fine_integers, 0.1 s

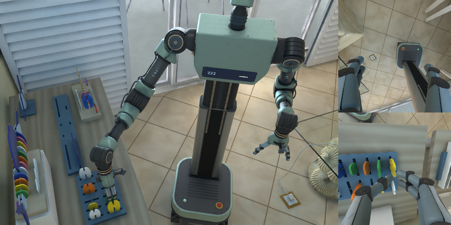R 549 -447 153, 18 11 -98, 84 50 21, 9, tips 0 -13 146, 12 13 146, -12 13 146. L 258 258 220, 0 0 -100, 0 -100 0, 126, tips 0 75 145, 12 -74 147, -12 -74 147. Base. Camera 1184 -128 1375, -69 -8 -72, -15 99 3
54922,-44712,15293,15038,26300,2753,859,0,-1250,14566,1151,1316,14638,-1151,1323,14627,25774,25776,22031,-31411,4,0,12610,0,7515,14544,1151,-7408,14653,-1151,-7408,14653,0,0,0

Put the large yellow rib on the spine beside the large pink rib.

55140,-44606,15224,15048,26315,2743,841,0,-1322,14556,1151,1394,14650,-1152,1348,14648,25990,25838,21959,-31416,2,47,12610,0,7515,14544,1151,-7410,14652,-1151,-7410,14652,0,0,0
